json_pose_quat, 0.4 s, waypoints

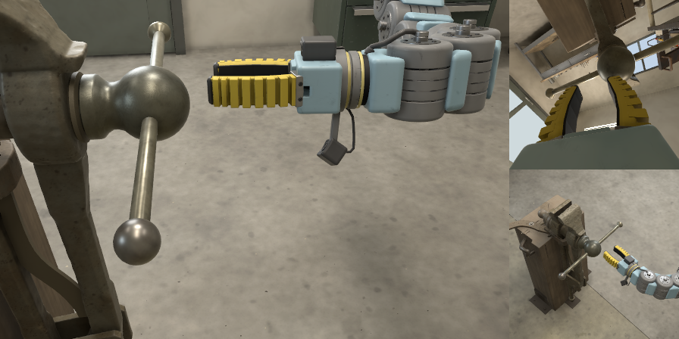R 382 -522 737, -52 -85 -3, 83 -52 19, 46. Base. Camera 816 -730 977, -68 41 -60, 51 86 0
{"arm": {"position": [0.382, -0.522, 0.737], "rotation": [0.396, 0.656, 0.290, -0.573], "gripper": 0.046}, "base": [0.000, 0.000, 0.000]}

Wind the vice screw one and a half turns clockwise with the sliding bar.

{"arm": {"position": [0.400, -0.531, 0.738], "rotation": [0.132, 0.425, 0.551, -0.706], "gripper": 0.045}}
